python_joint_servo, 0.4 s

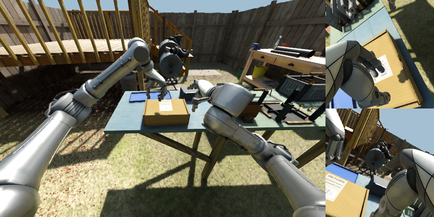R joints 47 39 -31 141 14 -100 65, 601 -142 193, 53 18 -83, 85 -3 53, 104, tips 9 -10 133, 25 108 136, 7 112 136, -12 113 131. L joints 77 34 -37 98 85 -99 -5, 640 42 172, 1 25 -97, -20 95 24, 41, tips 14 -22 134, 25 -80 136, 6 -80 135, -12 -80 131. Torso joints 544. Base. Head 0 36. Camera 143 -1 458, 81 0 -58, 0 -100 0
right.servo_j([0.823, 0.675, -0.544, 2.463, 0.239, -1.746, 1.133])
right.gripper.move(0.104)
right.move_thumb(0.009, -0.010, 0.133)
right.move_index(0.025, 0.108, 0.136)
right.move_middle(0.007, 0.112, 0.136)
right.move_ring(-0.012, 0.113, 0.131)
left.servo_j([1.348, 0.594, -0.653, 1.704, 1.482, -1.736, -0.095])
left.gripper.move(0.041)
left.move_thumb(0.014, -0.022, 0.134)
left.move_index(0.025, -0.080, 0.136)
left.move_middle(0.006, -0.080, 0.135)
left.move_ring(-0.012, -0.080, 0.131)
torso.move(0.544)
base.move(0.000, 0.000, 0.000)
head.move(-0.001, 0.620)

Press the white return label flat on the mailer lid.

right.servo_j([0.827, 0.675, -0.542, 2.461, 0.244, -1.749, 1.133])
right.move_index(0.025, 0.112, 0.135)
left.servo_j([1.390, 0.713, -0.687, 1.743, 1.601, -1.701, -0.093])
left.gripper.move(0.074)
left.move_thumb(0.011, -0.005, 0.133)
left.move_index(0.025, -0.097, 0.135)
left.move_middle(0.006, -0.097, 0.135)
left.move_ring(-0.012, -0.098, 0.131)
torso.move(0.541)
head.move(-0.002, 0.621)
